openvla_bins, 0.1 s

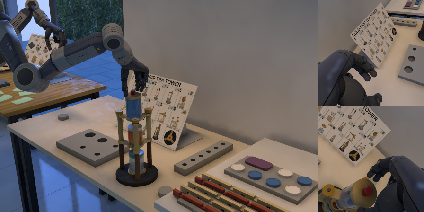R -93 -55 1379, 0 94 33, 57 -27 77, 59, tips 15 10 124, 24 84 125, 6 84 125, -10 42 63, -22 40 57. L -506 -285 1881, 3 100 -8, -100 3 -2, 32, tips 15 -24 124, 24 -70 125, 6 -70 125, -10 -40 66, -21 -39 60. Base. Camera 772, -2 -94 -35

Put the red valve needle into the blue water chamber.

128 128 128 128 128 128 158 128 128 128 128 128 128 128 128 128 128 127 129 128 128 128 128 128 128 128 128 128 85 128 128 128 128 128 128 128 128 128 128 128 128 128 128 128 128 128 128
